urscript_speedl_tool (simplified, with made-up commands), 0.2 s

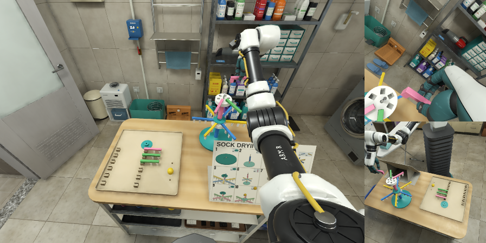R 269 355 700, 0 100 0, 1 0 100, 6, tips 15 36 124, 24 57 126, 7 57 125, -10 43 56, -22 42 51. Base. Head -30 42. Camera 790, 0 67 74, 100 1 0

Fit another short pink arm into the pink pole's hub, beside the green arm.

speedl(in_tool([0.006, -0.007, -0.004, 0.00, 0.00, 0.00]), a=5)
rq_move(255)
set_thumb([0.000, 0.000, 0.000])
set_index([0.000, 0.000, 0.000])
set_middle([0.000, 0.000, 0.000])
set_ring([0.000, 0.000, 0.000])
set_little([0.000, 0.000, 0.000])
set_base([0.000, -0.004, -0.02])
set_head([0.00, 0.00])
